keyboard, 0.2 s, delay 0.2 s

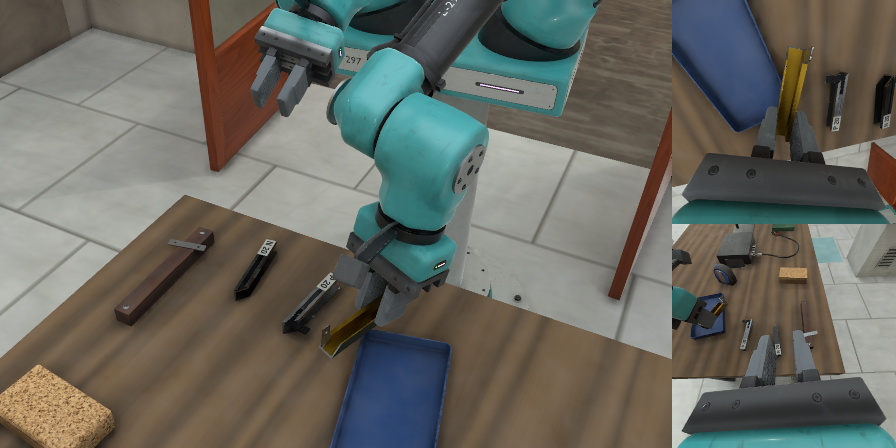R -73 426 764, -41 45 -79, -91 -14 40, 24. L 50 552 545, -22 97 -8, -67 -9 73, 19. Camera 625, 0 63 77, 100 0 0

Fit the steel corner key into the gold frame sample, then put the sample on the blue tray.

L> d6 f7 s14 k1 q7 l1 x19
